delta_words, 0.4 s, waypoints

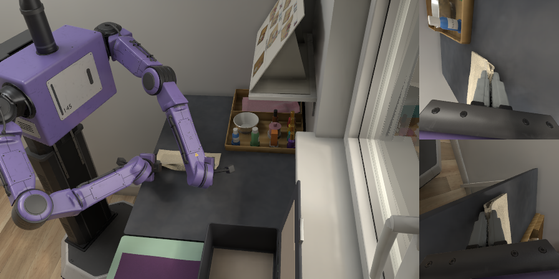R -272 1038 1068, 12 63 77, 10 -78 62, 7. L -67 1038 1035, 12 63 77, -10 78 -62, 7. Base. Camera 1829, -5 66 75, 100 7 0

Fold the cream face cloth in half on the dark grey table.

R right 0 tipaway 0 open 16 L away 1 open 16 B500500500
